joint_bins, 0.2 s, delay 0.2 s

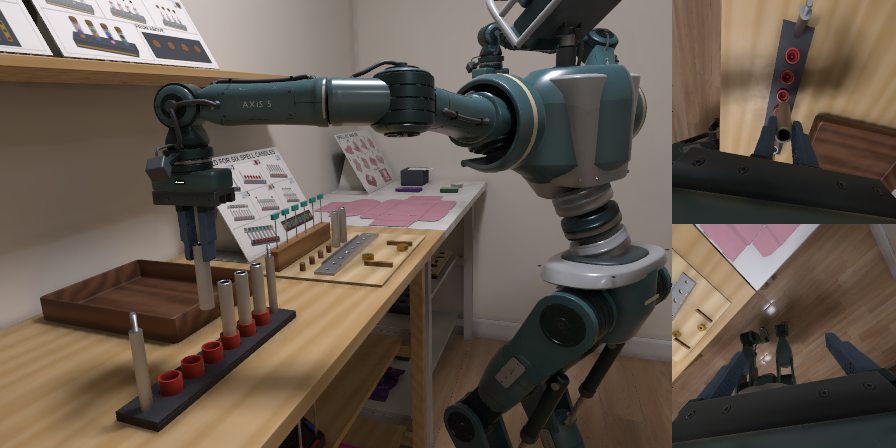R joints 143 49 -113 111 -52 96 -123, 361 -208 343, 0 0 -100, 0 -100 0, 110. L joints 64 111 -69 61 99 -92 -109, 156 761 184, -1 0 -100, 87 48 0, 21. Torso joints 379. Base. Camera -528 1016 377, 78 -58 -23, -60 -80 -5

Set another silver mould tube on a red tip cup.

128 128 128 128 128 128 128 255 129 128 121 128 131 134 128 24 128 128 128 128
